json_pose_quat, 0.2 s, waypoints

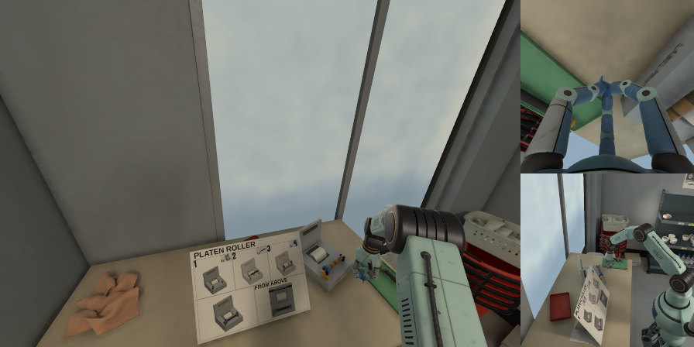R 474 -373 900, 0 0 -100, 93 37 0, 9, tips 0 -12 145, 11 6 145, -11 6 145. Base. Camera 58 187 1609, 89 -23 -39, -25 -97 0
{"arm": {"position": [0.474, -0.373, 0.900], "rotation": [0.001, 0.562, 0.827, 0.001], "gripper": 0.009, "thumb": [0.000, -0.012, 0.145], "index": [0.011, 0.006, 0.145], "middle": [-0.011, 0.006, 0.145]}, "base": [0.000, 0.000, 0.000]}

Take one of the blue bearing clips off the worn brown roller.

{"arm": {"position": [0.473, -0.374, 0.893], "rotation": [0.001, 0.563, 0.827, 0.000], "gripper": 0.000, "thumb": [0.000, 0.000, 0.139], "index": [-0.005, -0.003, 0.135], "middle": [0.006, -0.003, 0.135]}}
